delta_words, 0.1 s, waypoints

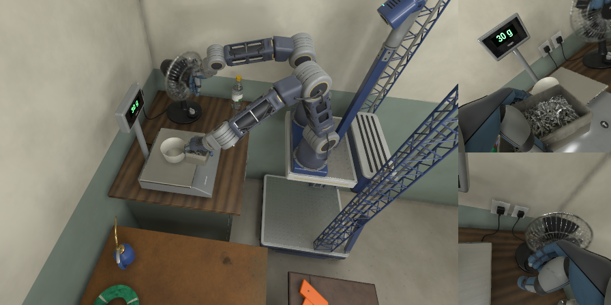R -117 723 915, -13 96 -24, -56 13 82, 27, tips 13 19 105, 18 59 105, 4 59 106, -10 59 102. L -79 805 651, 3 96 28, 99 1 -14, 81, tips 0 8 102, 18 -90 104, 2 -85 106, -13 -95 100. Camera 1946, 4 78 62, 100 -5 0

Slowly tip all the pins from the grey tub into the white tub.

R right 36 up 43 away 51 tipaway 4 ccw 5 tipright 1 open 1t500499499i500500500m500501500r500500500 L left 72 up 6 near 4 tipnear 10 cw 1 tipleft 2 close 12t497481502i500511503m501520499r500504501
